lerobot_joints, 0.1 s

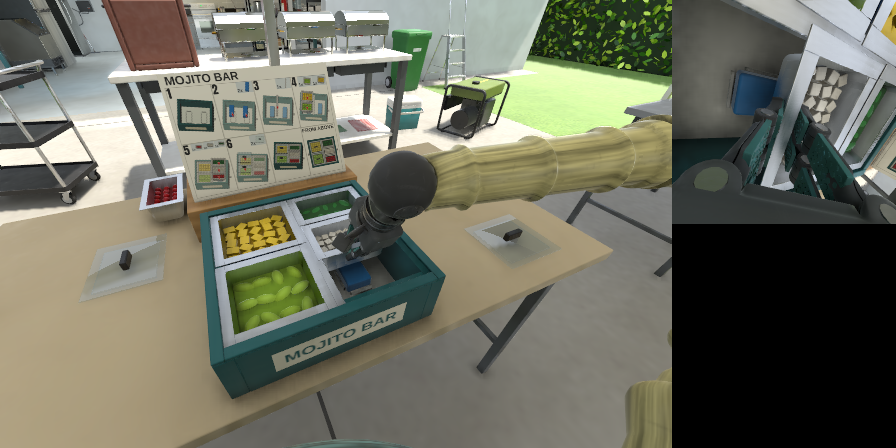R joints 118 53 80 143 84 77 -14, 534 -111 92, 45 12 -89, 86 23 46, 13. Torso joints 399. Base. Head -8 39. Camera 135 -12 483, 77 -11 -63, -14 -99 0
{"j1.pos": 118.4, "j2.pos": 53.2, "j3.pos": 80.2, "j4.pos": 142.7, "j5.pos": 83.8, "j6.pos": 77.0, "j7.pos": -13.7, "grip.pos": 12, "t1.pos": 399.5, "forward.pos": 0.0, "left.pos": 0.0, "turn_left.pos": 0.0, "pan.pos": -8.0, "tilt.pos": 39.0}

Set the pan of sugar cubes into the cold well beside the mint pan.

{"j1.pos": 118.1, "j2.pos": 53.6, "j3.pos": 80.2, "j4.pos": 142.8, "j5.pos": 83.5, "j6.pos": 76.4, "j7.pos": -14.0, "grip.pos": 0, "t1.pos": 399.3, "forward.pos": 0.0, "left.pos": 0.0, "turn_left.pos": 0.0, "pan.pos": -7.9, "tilt.pos": 39.0}
